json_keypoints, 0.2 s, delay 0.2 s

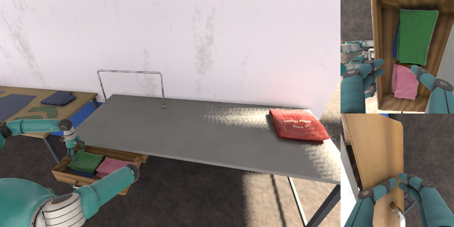R 386 -67 709, 76 0 -65, -65 0 -76, 3, tips 0 -10 145, 12 10 146, -12 10 146. L 497 135 873, 0 1 -100, 100 1 0, 59, tips 0 39 145, 12 -37 146, -12 -37 147. Base. Camera -128 -669 1683, 80 23 -55, 24 -97 -6
{"right": {"points": [295.0, -67.1, 786.9, 393.9, -67.2, 718.0, 379.0, -67.3, 700.5], "thumb": [0.0, -10.1, 144.8], "index": [11.5, 10.1, 146.4], "middle": [-11.5, 9.9, 146.5]}, "left": {"points": [497.4, 134.0, 992.7, 536.9, 135.4, 872.6, 457.7, 134.9, 872.7], "thumb": [0.0, 38.9, 145.3], "index": [11.5, -37.4, 146.4], "middle": [-11.5, -37.4, 146.6]}, "base": [0.0, 0.0, 0.000]}

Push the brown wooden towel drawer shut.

{"right": {"points": [312.6, -67.6, 782.8, 414.4, -67.5, 718.1, 399.2, -67.5, 698.8], "thumb": [0.0, -12.2, 146.1], "index": [11.5, 10.5, 146.2], "middle": [-11.5, 10.4, 146.4]}, "left": {"points": [497.5, 134.0, 992.7, 537.2, 135.4, 872.6, 457.4, 134.9, 872.7], "thumb": [0.0, 39.2, 145.3], "index": [11.5, -37.2, 146.5], "middle": [-11.5, -37.8, 146.6]}}
